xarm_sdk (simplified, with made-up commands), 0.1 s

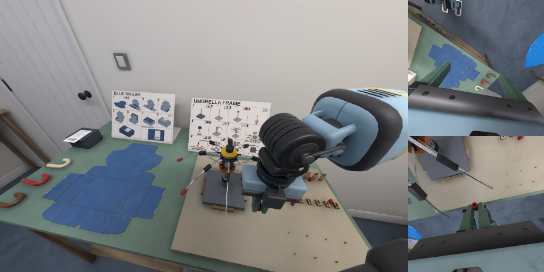R 325 -190 1014, -1 -1 -100, -37 -93 1, 11. L 371 466 1292, 0 0 -100, 0 100 0, 110. Base. Head -12 36. Camera 186 -19 1357, 79 -17 -59, -21 -98 0
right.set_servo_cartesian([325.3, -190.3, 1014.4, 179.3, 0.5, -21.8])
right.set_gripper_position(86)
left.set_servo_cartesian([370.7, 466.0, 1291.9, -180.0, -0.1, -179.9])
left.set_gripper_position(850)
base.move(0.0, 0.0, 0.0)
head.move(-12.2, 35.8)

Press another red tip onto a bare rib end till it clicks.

right.set_servo_cartesian([313.4, -136.7, 991.4, 179.7, 1.1, -22.3])
right.set_gripper_position(44)
left.set_servo_cartesian([371.2, 466.3, 1292.2, -179.9, 0.0, -179.9])
